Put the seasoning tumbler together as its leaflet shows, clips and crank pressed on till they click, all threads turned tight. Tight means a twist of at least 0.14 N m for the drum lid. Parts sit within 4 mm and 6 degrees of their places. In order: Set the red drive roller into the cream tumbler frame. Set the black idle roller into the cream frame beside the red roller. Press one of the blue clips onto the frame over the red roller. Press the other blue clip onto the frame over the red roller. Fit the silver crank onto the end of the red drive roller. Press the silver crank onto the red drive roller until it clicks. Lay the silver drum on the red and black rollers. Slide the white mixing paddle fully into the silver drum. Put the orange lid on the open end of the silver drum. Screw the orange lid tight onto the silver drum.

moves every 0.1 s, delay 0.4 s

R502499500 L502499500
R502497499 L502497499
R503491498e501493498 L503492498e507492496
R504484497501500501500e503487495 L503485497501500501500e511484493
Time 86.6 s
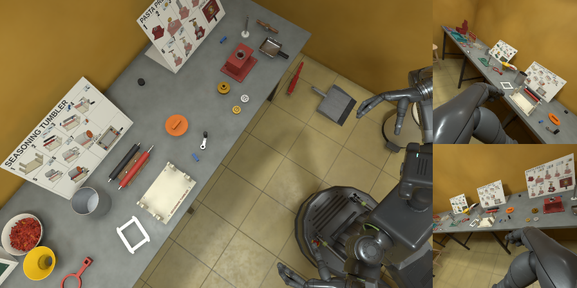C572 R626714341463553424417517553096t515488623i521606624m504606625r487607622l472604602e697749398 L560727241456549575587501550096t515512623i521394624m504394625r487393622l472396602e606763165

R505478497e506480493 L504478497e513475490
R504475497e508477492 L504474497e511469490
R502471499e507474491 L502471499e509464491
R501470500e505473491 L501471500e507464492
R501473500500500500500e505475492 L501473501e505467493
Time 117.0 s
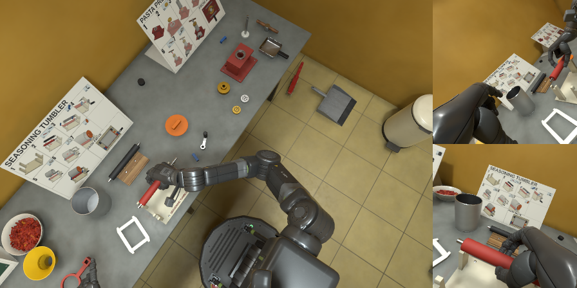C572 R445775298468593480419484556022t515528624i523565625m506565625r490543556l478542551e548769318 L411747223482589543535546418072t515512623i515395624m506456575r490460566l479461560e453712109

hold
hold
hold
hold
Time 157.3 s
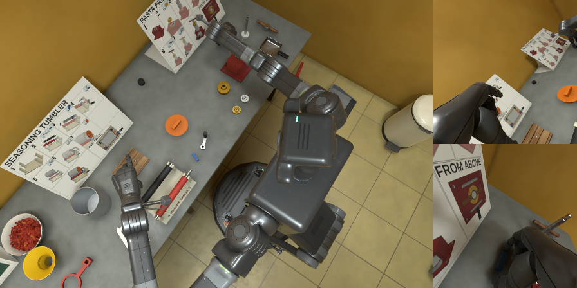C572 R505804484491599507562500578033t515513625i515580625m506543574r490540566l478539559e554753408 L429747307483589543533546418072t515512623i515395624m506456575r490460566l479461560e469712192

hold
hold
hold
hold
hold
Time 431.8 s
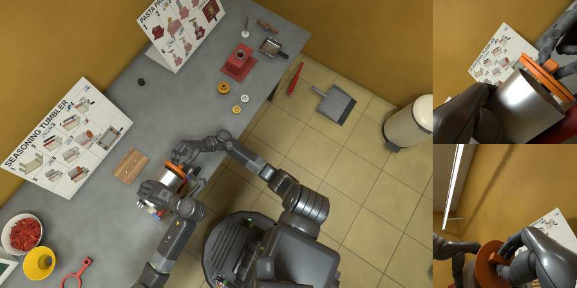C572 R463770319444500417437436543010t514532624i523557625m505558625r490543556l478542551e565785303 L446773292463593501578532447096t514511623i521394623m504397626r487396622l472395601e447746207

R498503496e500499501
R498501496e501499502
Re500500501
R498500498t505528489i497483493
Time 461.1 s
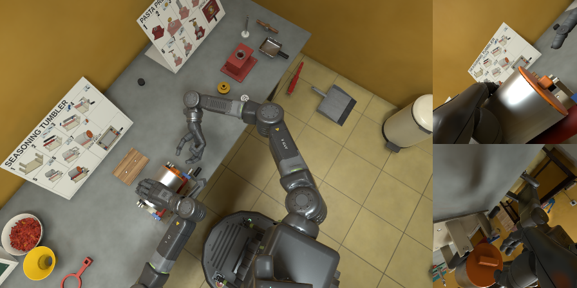C572 R468771326444500417573547450034t515522624i523571625m506571625r490540566l479540559e546736350 L445773292463593501578532446096t515521618i520385619m503385620r487384616l472387596e447746206

R508476509516500523500 L501491498
R508476509516500523500 L499484497
R507480508515500520500 L498476496
R506484506512500516500 L496467494e492484502
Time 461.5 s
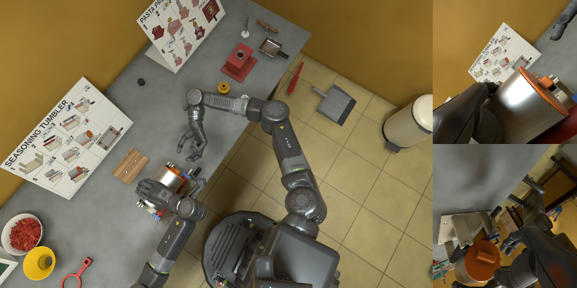C572 R469767328444500417566560455034t515522624i523571625m506571625r490540566l479540559e551733352 L445773292463593501578532446096t515521618i520385619m503385620r487384616l472387596e447745206

R504488504508500511500 L494460491e490479501
R503492502505500507500 L494457490e490478500
L494458490
L496465492
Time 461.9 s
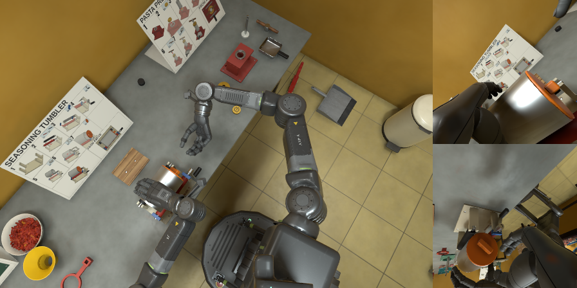C572 R471760331444500417547582468034t515522624i523571625m506571625r490540566l479540559e562726355 L445769291463593501578532446096t515521618i521385619m503385620r487384616l472387596e446743207

R500499498 L497475494
L498485495
hold
hold
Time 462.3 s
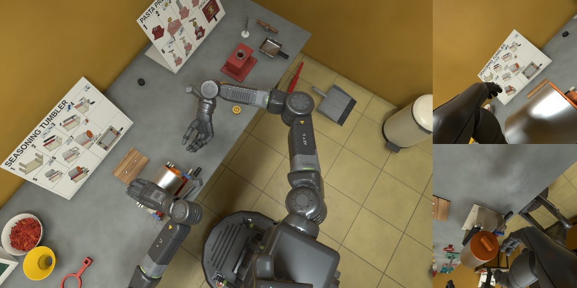C572 R473756333444500417534591477034t515522624i523571625m506571625r490540566l479540559e567724355 L443752288463593501578532446096t515521618i521385619m503385620r487384616l472387596e443736206

hold
hold
hold
hold
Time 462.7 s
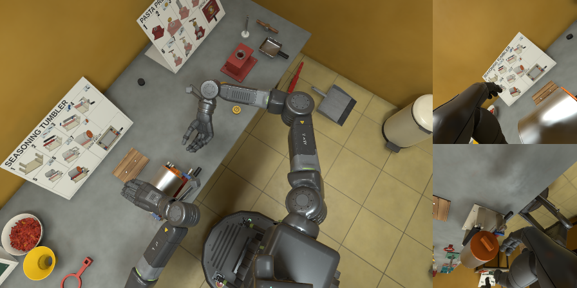C572 R473756333444500417534591477034t515522624i523571625m506571625r490540566l479540559e567724355 L442745286463593501578532446096t515521618i521385619m503385620r487384616l472387596e442733206

R501498498
hold
hold
hold
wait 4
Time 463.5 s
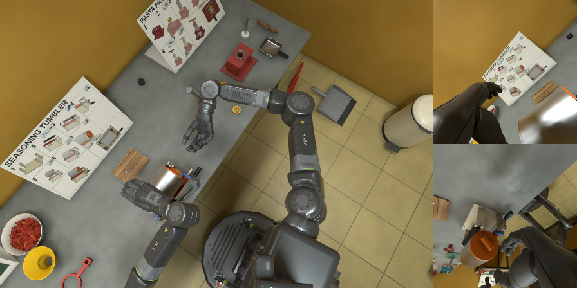C572 R473756333444500417534591477034t515522624i523571625m506571625r490540566l479540559e567724355 L442746286463593501578532446096t515521618i521385619m503385620r487384616l472387596e442733206

hold
hold
hold
hold
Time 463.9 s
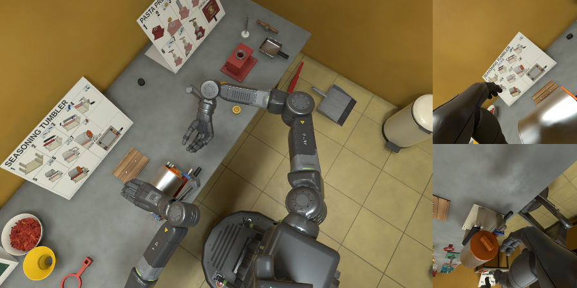C572 R473756333444500417534591477034t515522624i523571625m506571625r490540566l479540559e567724355 L442746286463593501578532446096t515521618i521385619m503385620r487384616l472387596e442733206

hold
hold
hold
hold
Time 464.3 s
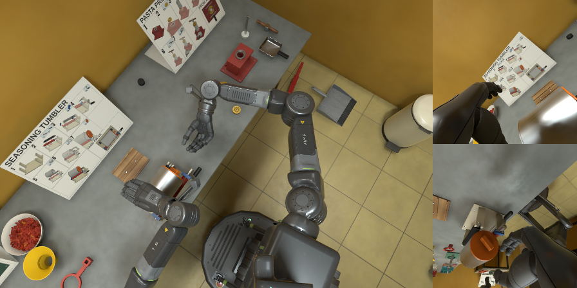C572 R473756333444500417534591477034t515522624i523571625m506571625r490540566l479540559e567724355 L442746286463593501578532446096t515521618i521385619m503385620r487384616l472387596e442733206

done
